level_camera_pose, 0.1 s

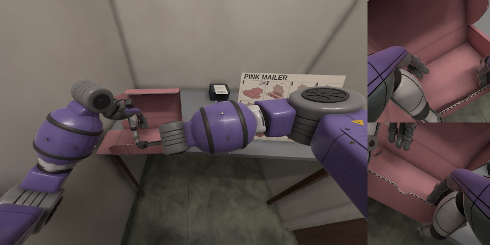R -61 423 292, -10 99 0, -4 0 100, 26, tips 15 26 124, 21 67 125, 4 67 126, -13 68 122. L -169 371 328, 20 96 -21, -3 -21 -98, 90, tips 15 6 125, 21 -99 125, 4 -99 126, -13 -100 122. Base. Head 4 44. Camera 476, 0 69 72, 100 0 0
R485606323490599500496500600026t500500500i500500500m500500500r500500500 L458593332520596479497479402090t500500500i500500500m500500500r500500500 B500500500 E500500

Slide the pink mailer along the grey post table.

R485606323490599500496500600019t500505500i500495500m500495500r500494500
